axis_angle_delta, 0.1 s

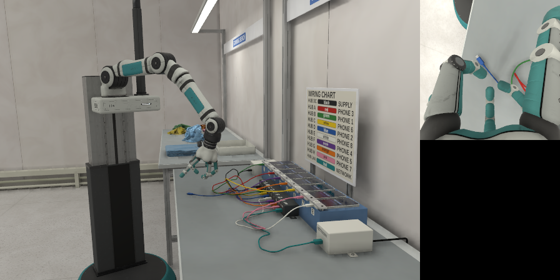R 568 239 940, -29 -17 -94, 80 49 -33, 30, tips 0 -23 132, 111 -36 131, 13 19 132, -13 18 132, -113 -36 129. Base. Camera 1995 -510 1366, -86 48 -16, 49 87 -3

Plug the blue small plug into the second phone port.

position: -0.2 -2.4 -2.4; rotation: 0.02 -0.12 0.99 4.9; gripper: 2.9; thumb: 0.0 0.0 0.0; index: 0.2 -0.1 -0.2; middle: 0.0 0.0 0.0; ring: 0.0 0.0 0.0; little: 0.0 0.0 0.0
base: 0.0 0.0 0.0
